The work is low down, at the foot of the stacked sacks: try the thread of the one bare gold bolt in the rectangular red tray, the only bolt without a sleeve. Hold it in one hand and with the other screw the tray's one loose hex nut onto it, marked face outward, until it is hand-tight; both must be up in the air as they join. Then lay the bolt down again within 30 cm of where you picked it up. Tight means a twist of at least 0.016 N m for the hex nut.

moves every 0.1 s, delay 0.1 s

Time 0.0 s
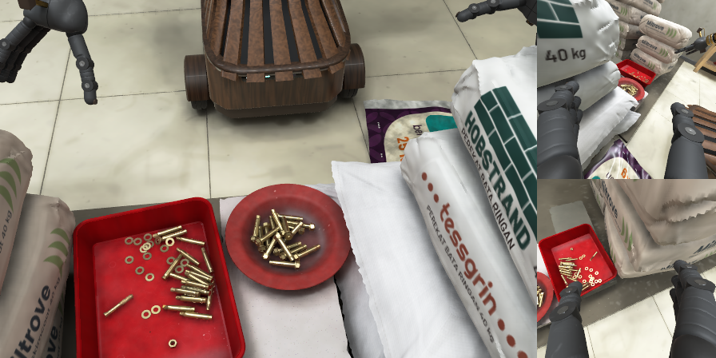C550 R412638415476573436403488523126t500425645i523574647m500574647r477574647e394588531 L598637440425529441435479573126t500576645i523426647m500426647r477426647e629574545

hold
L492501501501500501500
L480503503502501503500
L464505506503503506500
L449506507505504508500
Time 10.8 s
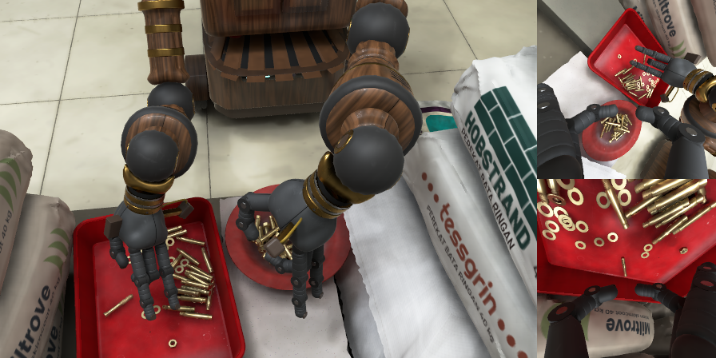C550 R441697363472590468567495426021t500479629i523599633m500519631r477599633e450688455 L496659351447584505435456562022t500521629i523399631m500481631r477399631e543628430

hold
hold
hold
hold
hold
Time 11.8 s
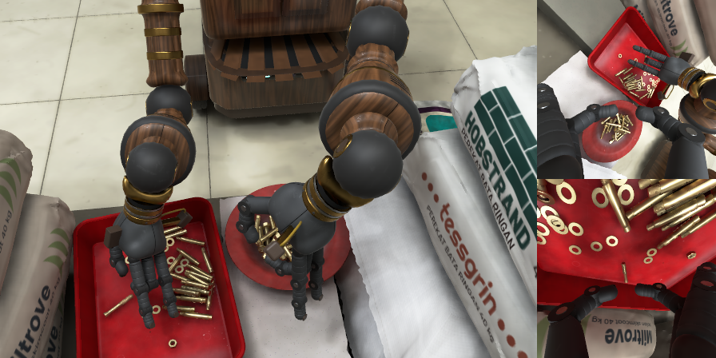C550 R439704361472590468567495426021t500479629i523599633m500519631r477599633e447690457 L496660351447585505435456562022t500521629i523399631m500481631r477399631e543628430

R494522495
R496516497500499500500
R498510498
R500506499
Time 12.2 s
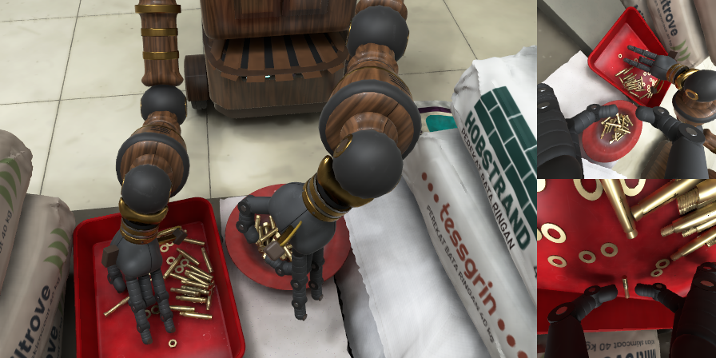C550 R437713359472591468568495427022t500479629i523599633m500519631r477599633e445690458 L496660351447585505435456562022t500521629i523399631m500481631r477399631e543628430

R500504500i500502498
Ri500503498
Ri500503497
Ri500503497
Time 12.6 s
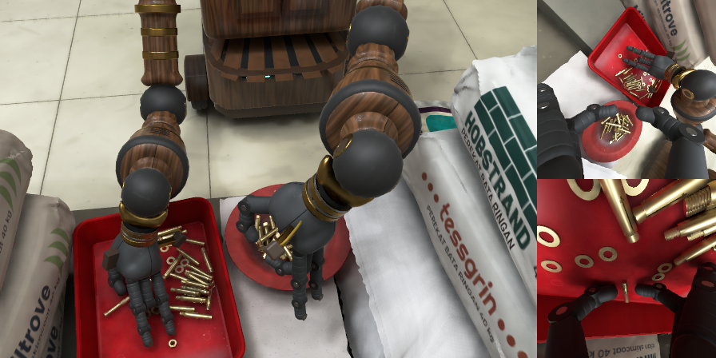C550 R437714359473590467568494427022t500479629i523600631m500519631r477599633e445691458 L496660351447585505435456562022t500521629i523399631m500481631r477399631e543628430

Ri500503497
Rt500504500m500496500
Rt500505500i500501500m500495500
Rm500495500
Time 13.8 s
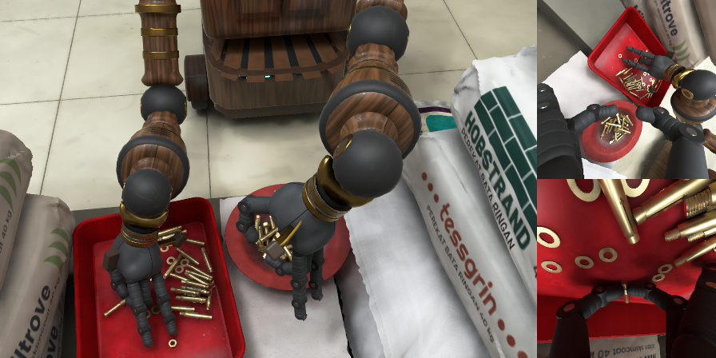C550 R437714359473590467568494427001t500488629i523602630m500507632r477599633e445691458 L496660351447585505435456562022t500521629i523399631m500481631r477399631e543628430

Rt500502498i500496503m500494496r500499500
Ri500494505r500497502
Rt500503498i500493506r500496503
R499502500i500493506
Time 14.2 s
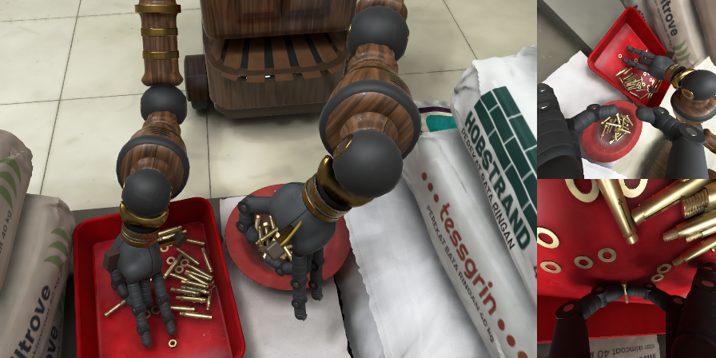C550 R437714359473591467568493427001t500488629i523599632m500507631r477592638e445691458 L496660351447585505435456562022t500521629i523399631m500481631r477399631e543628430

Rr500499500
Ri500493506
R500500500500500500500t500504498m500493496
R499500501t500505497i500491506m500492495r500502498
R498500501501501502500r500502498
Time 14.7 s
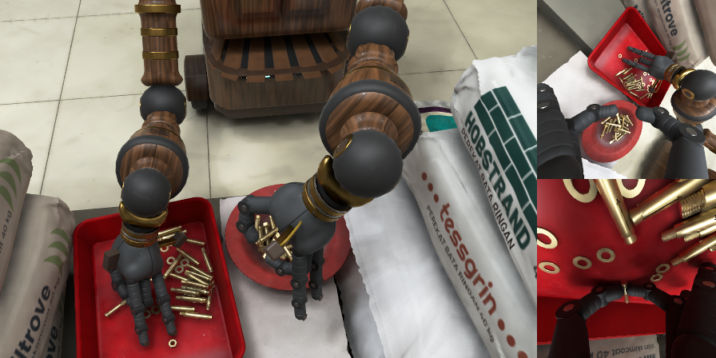C550 R438714359475591466568492427001t500488629i523597634m500507631r477587641e444691458 L496660351447585505435456562022t500521629i523399631m500481631r477399631e543628430

R498498501i500494505
R499495501
R499488500
R500480499i500493505r500504497
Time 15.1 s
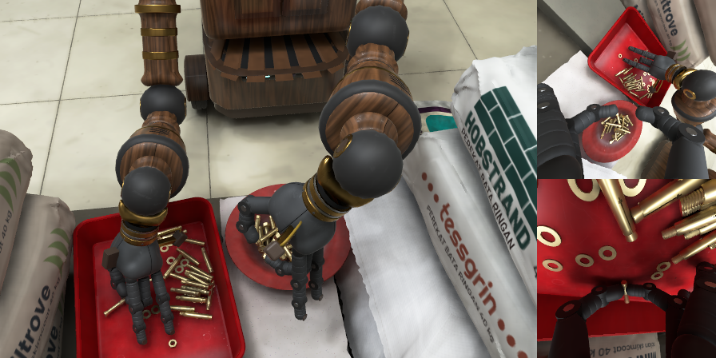C550 R437713359473591467568494427001t500488629i523594636m500507631r477584643e445690458 L496660351447585505435456562022t500521629i523399631m500481631r477399631e543628430

R503472497499501498500t500504498m500494497r500505497
R508468493497503493500t500502499i500499501m500496498r500507495
R519470485494508483500i500502499r500508494
R530474478492513473500i500504497r500507495
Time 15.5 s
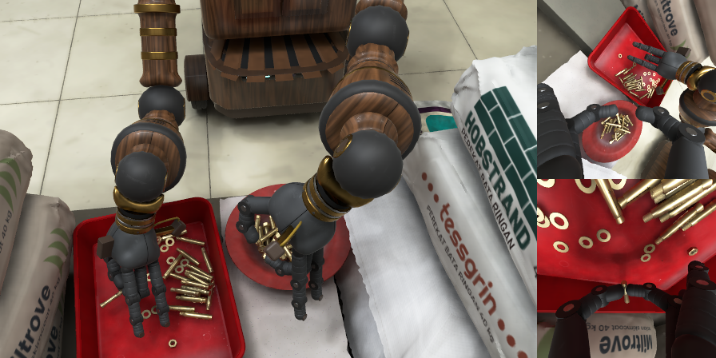C550 R439702357476591466566489426001t500488629i523589640m500507631r477587642e445688454 L496660351447585505435456562022t500521629i523399631m500481631r477399631e543628430

R535477476494516467500i500504497m500495497r500507495
R537478479497516464500t500503498
R537479484500517463500t500504498i500502498m500494497r500504497
R536480489504517463500i500501499m500493496r500502499
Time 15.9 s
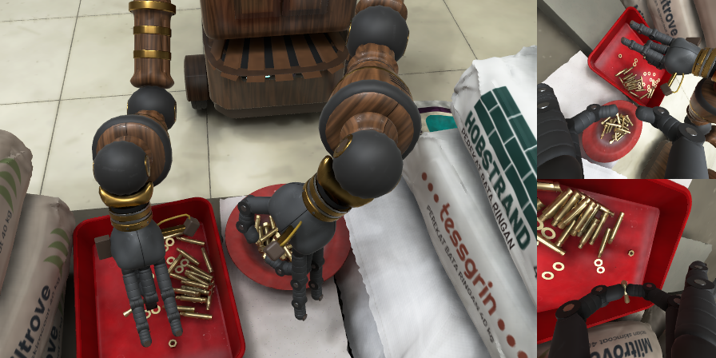C550 R456691347515590459530456415001t500488629i523592638m500507631r477591639e440680445 L496660351447585505435456562022t500521629i523399631m500481631r477399631e543628430

R535482492509516464500i500499500r500500499
R532482495513515465500t500505497m500492495r500499500
R529483498516514465500i500501499r500498501
R526483500518514466500r500493504
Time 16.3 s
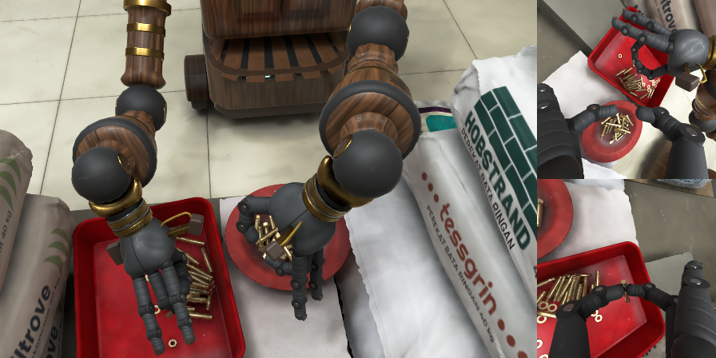C550 R471683344550578464487465407001t500488629i523586642m500507631r477589639e437676441 L496660351447585505435456562022t500521629i523399631m500481631r477399631e543628430

R522485502521513468500i500503498
R519486503524512469500
R515486503526511471500r500495502
R512487504527510472500
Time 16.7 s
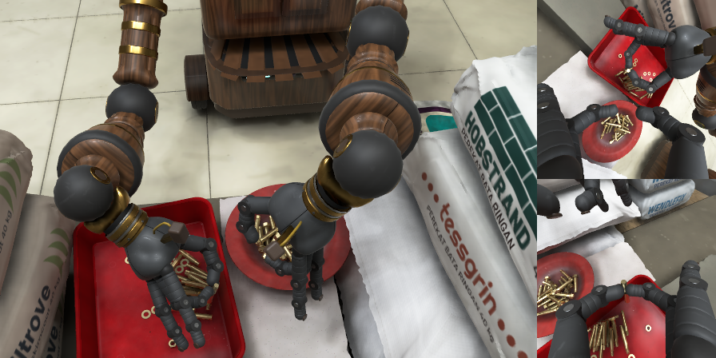C550 R481676345577558474461510408001t500488629i523585642m500507631r477583643e433674439 L496660351447585505435456562022t500521629i523399631m500481631r477399631e543628430

R510488503528509473500r500496502
R507490502529508474500
R503490501530507474500
R500491501530506475500
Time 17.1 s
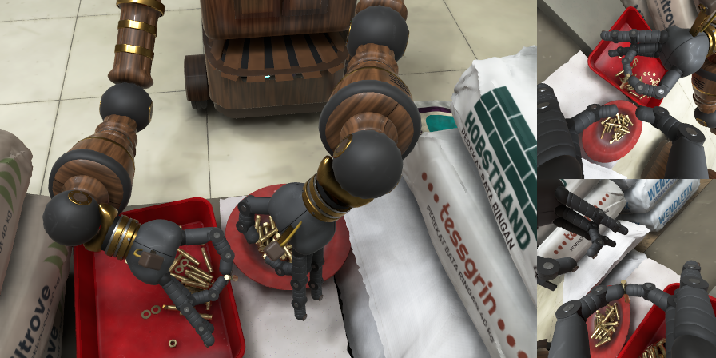C550 R485670346593533482465561429001t500488629i523586642m500507631r477579645e431674439 L496660351447585505435456562022t500521629i523399631m500481631r477399631e543628430

R498492500530505477500
R499491499528504479500
R506486498519502485500
R513481498510501492500
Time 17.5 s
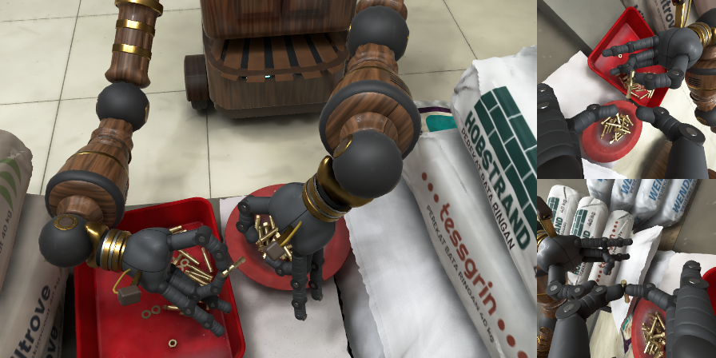C550 R485666346598507484487593465001t500488629i523586642m500507631r477578645e431674440 L496660351447585505435456562022t500521629i523399631m500481631r477399631e543628430

R514480498t500504497m500493496r500499500
R512484499t500503498i500504497m500495497r500501499
R509488500500500500500i500506496m500496498r500506497
R506493500i500508495r500509496
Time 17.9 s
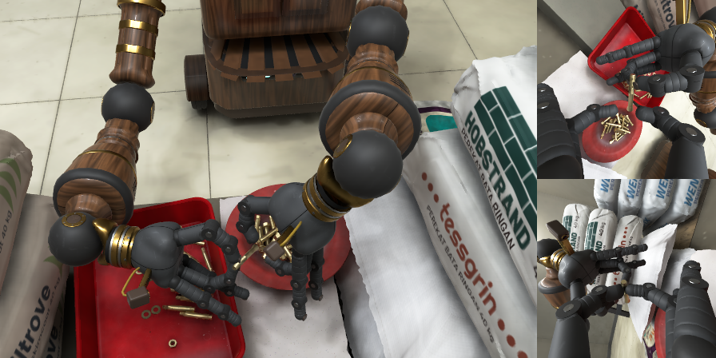C550 R491658345599504484491595470001t500488629i523586642m500507631r477578645e434673438 L496660351447585505435456562022t500521629i523399631m500481631r477399631e543628430

R503496499i500508494r500508496
Ri500506495r500506497
hold
Ri500498501r500503498
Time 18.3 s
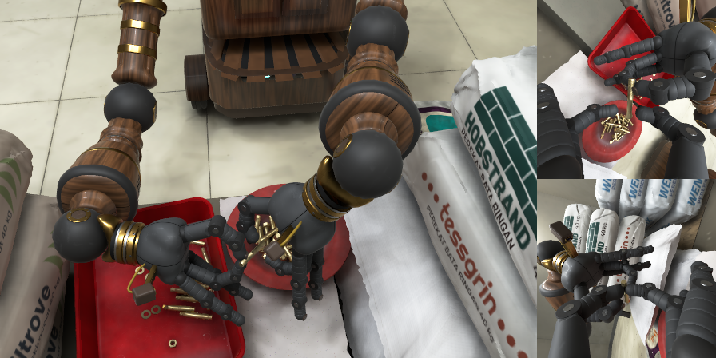C550 R492657345599504484491595470001t500488629i523593637m500507631r477588640e434673438 L496660351447585505435456562022t500521629i523399631m500481631r477399631e543628430

Lt500495500i500498498m500504500r500498498
L498500501500498501500m500505500
L497501501499496502500t500495500m500505500
Lt500496500m500505500
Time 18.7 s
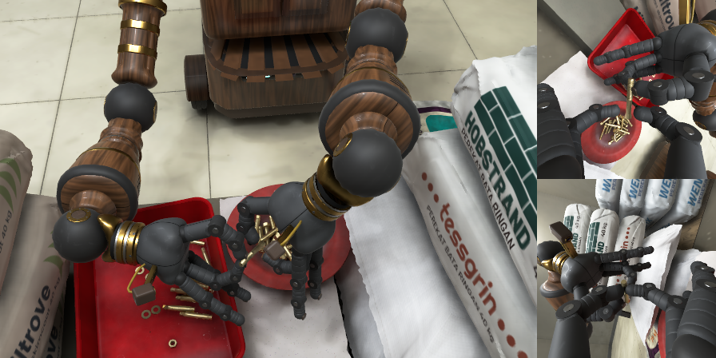C550 R492657345599504484491595470001t500488629i523591638m500507631r477590639e434673438 L496660351446584504434455561015t500518629i523400631m500485631r477400631e543629431

L499500500t500497500m500505500
Lt500497500m500505500
Lt500496500m500505500
Lt500496500m500505500
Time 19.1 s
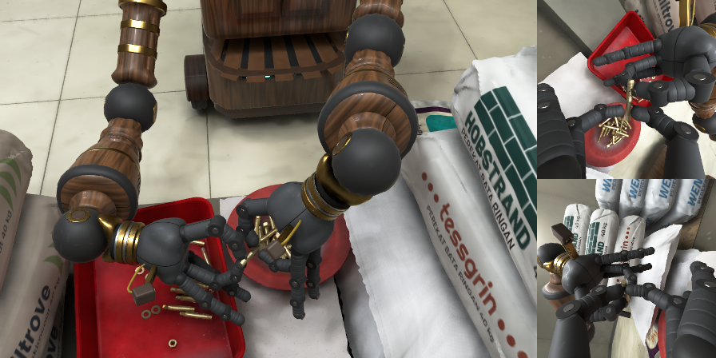C550 R492657345599504484491595470001t500488629i523591638m500507631r477590639e434673438 L495660351445584502434455560006t500514630i523400632m500491631r477400632e543632431

Lt500500499m500503499
Lt500496496i500499499m500508494r500499499
Lt500491493i500502501m500515489r500502501
Lt500487491i500505504m500519485r500505504
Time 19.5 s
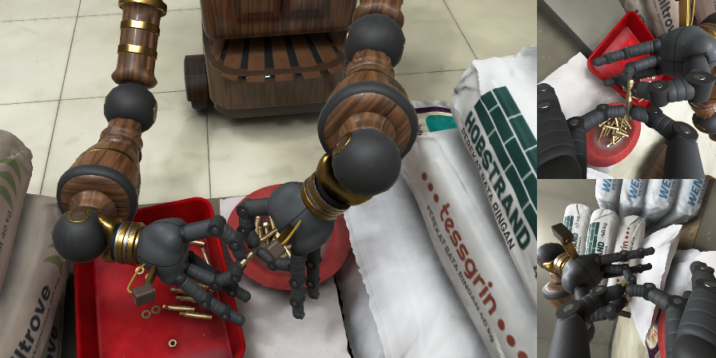C550 R492657345599504484491595470001t500488629i523591638m500507631r477590639e434673438 L495660351445584502434455560002t500513628i523402633m500493629r477402633e543632431

Li500506505m500518487r500506505
Lt500487493i500504503m500518488r500504503
Lt500488493i500503502r500503502
Rt500502499m500497498 Li500503502r500503502
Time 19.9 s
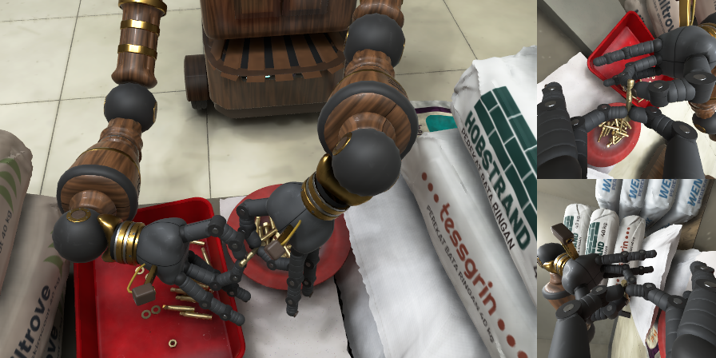C550 R492657345599504484491595470001t500488629i523591638m500507631r477590639e434673438 L495660351445584502434455560000t500511628i523409639m500494629r477409639e543632431

Rt500501500m500499500
R499500501t500499500m500501500 Li500503502r500503502
Rt500498500m500502500
Rt500496500m500504500
Rt500490500i500505496m500512499r500506496
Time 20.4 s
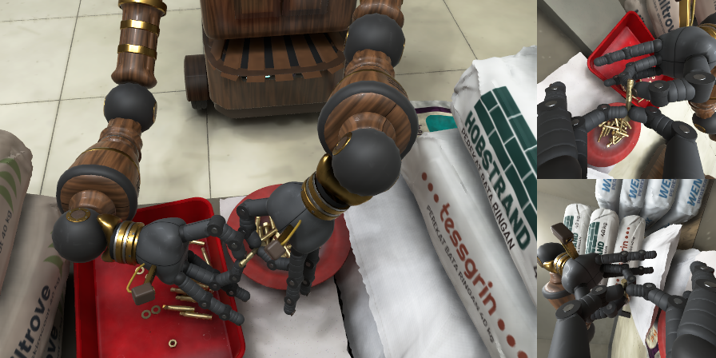C550 R492657345599504484491595470003t500487629i523591638m500508631r477590639e434673438 L495660351445584502434455560000t500511628i523412641m500494629r477412641e543632431

Rt500493500i500508494r500509493
Ri500509493r500510493
Rr500507494
Ri500505496r500505496
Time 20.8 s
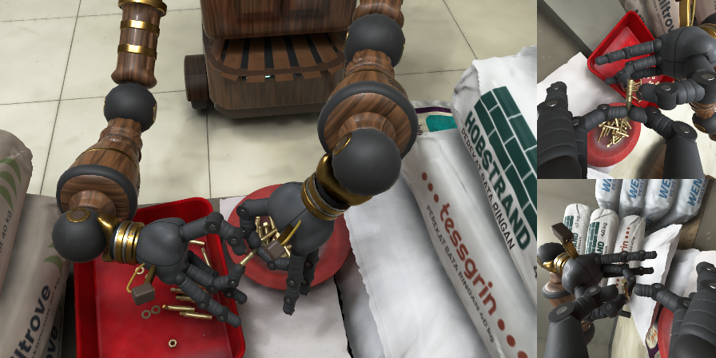C550 R492657345599504484491595470021t500480629i523598632m500518630r477599632e434673438 L495660351445584502434455560000t500511628i523412641m500494629r477412641e543632431

hold
R500499500
R499499500
R497499500
R494499501
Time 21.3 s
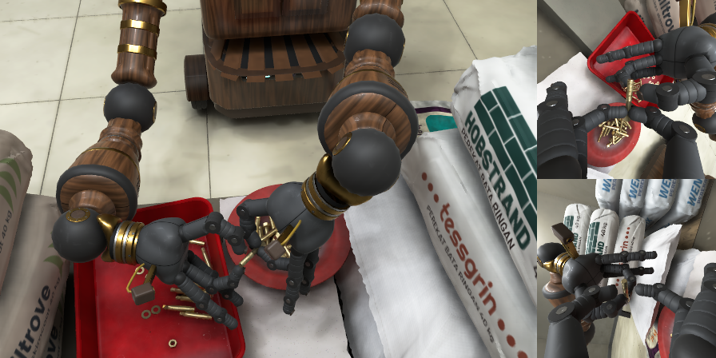C550 R491657345599504484491595470022t500479629i523602629m500519630r477603629e434673438 L495660351445584502434455560000t500511628i523412641m500494629r477412641e543632431

R487499502
R482499502500500501500
R481499496500501507500
R484499488500503514500
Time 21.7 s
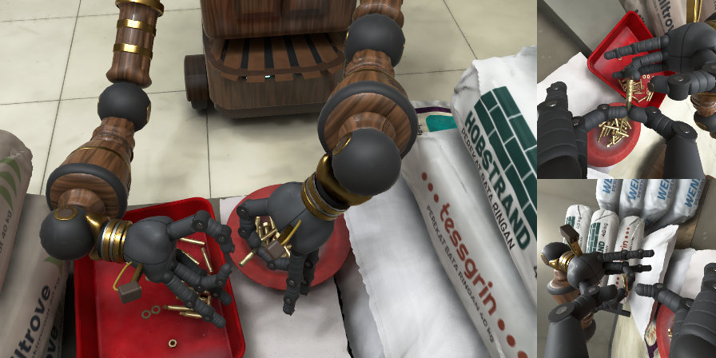C550 R485657345598506484489595470022t500479629i523602629m500519630r477603629e429672438 L495660351445584502434455560000t500511628i523412641m500494629r477412641e543632431

R489502478502507523500
R492509470504510531500
R490515470507512534500
R485522475510514534500
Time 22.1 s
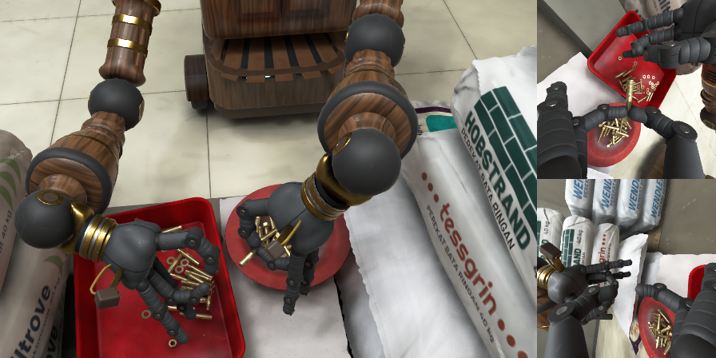C550 R481659337590536476459588475022t500479629i523602629m500519630r477603629e431665432 L495660351445584502434455560000t500511628i523412641m500494629r477412641e543632431

R481529483513514533500
R479534491516514532500
R478538500517515531500
R478540508518515530500 L500499500500501500500
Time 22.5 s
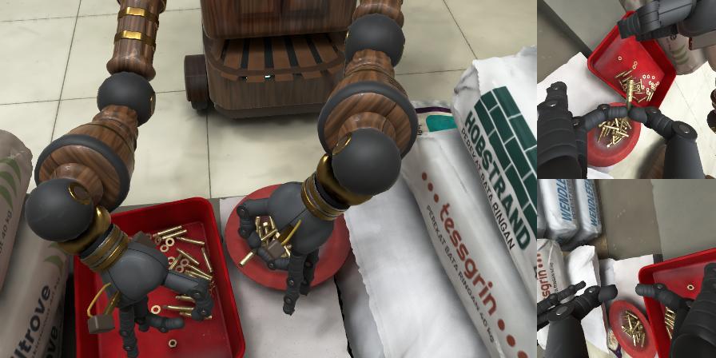C550 R471674329551582474417555507022t500479629i523602629m500519630r477602629e441655425 L495660351445584502434455560000t500511628i523412641m500494629r477412641e543632431

R479541517519513529500 L499498501496507499500
R481540523519512528500 L499496501492515499500
R486538522516509522500 L499496502487524499500
R492535516511506515500 L500496503483531499500
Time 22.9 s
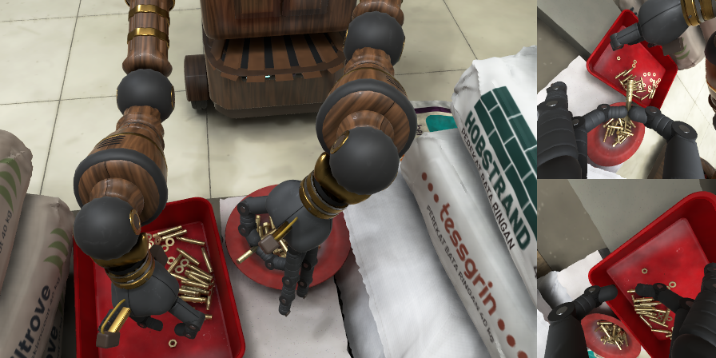C550 R462690335514598490406517531022t500479629i523602629m500519630r477602629e448653424 L495660351446584504441459570000t500511628i523412641m500494629r477412641e543630431

R496531509505503508500 L501501504482534499500
R499525504 L504504504483533499500
R500517501 L505505504487528499500
R500511500 L504505503491520500500
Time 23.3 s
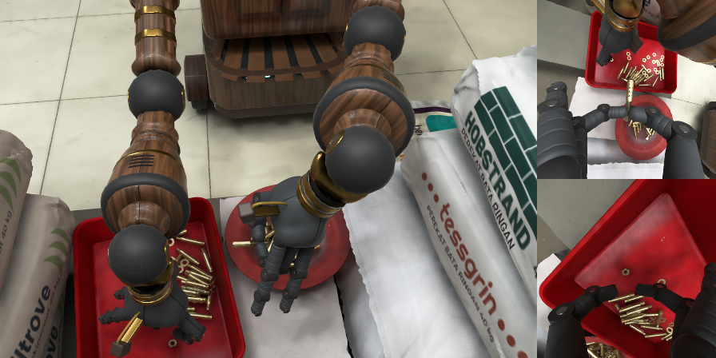C550 R459704340500600500407500537022t500479629i523602629m500519630r477602629e452655425 L496660353450586507487484598000t500511628i523412641m500494629r477412641e542628431

R500505500500500500500 L502502502496511500500
hold
L500499500
hold
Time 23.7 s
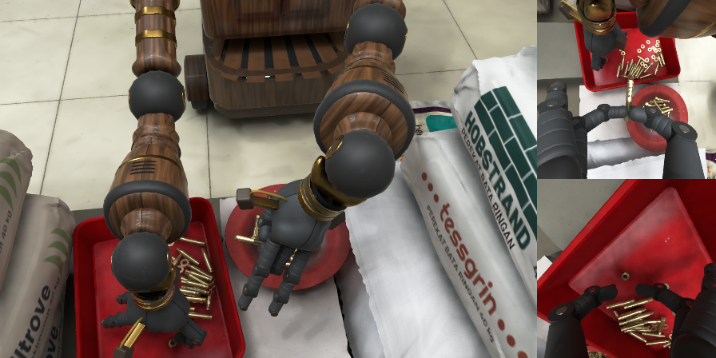C550 R459706340500600500407500537022t500479629i523602629m500519630r477602629e452655425 L497661353452587510501490599000t500511628i523412641m500494629r477412641e543627430

R501500500
R500504499
R500509499
R499514499
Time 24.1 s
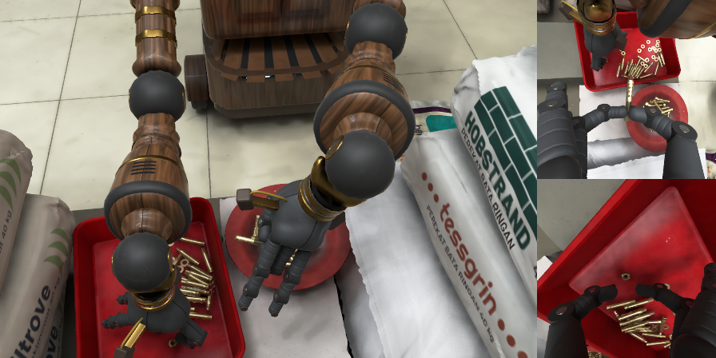C550 R459708340500600500407500537022t500479629i523602629m500519630r477602629e452655425 L497661353452587510501489599000t500511628i523412641m500494629r477412641e543627430

R500515499
R500512499
R500508500
R500505500
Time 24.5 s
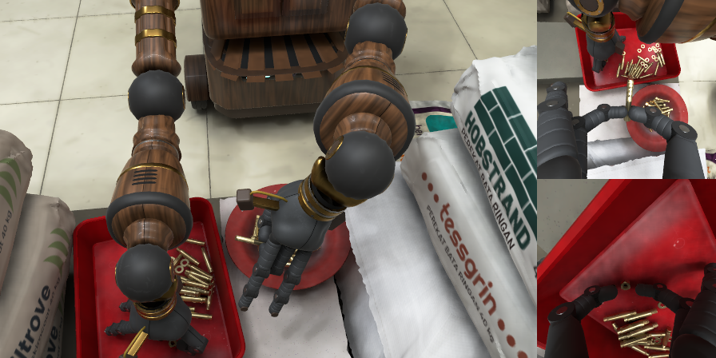C550 R459714339500600500407500537022t500479629i523602629m500519630r477602629e452655425 L497661353452587510501489599000t500511628i523412641m500494629r477412641e543627430

R500503500
hold
hold
Rt500505500m500496500
